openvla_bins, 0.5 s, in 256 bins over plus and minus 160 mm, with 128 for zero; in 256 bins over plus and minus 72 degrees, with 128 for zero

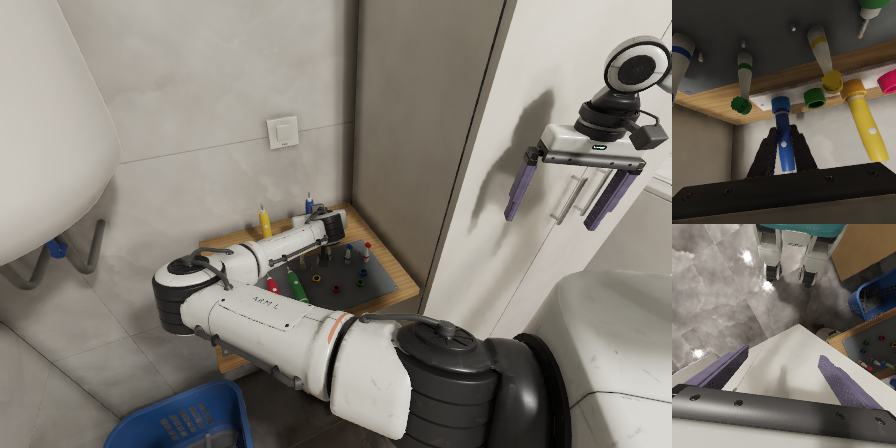R 397 -12 577, 0 77 64, -98 -13 16, 128. L -72 -18 893, -21 -10 97, -97 17 -20, 24. Base. Camera 631, 0 -77 -64

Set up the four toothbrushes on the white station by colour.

128 128 128 128 128 128 255 128 129 129 128 128 128 82 128 128 128
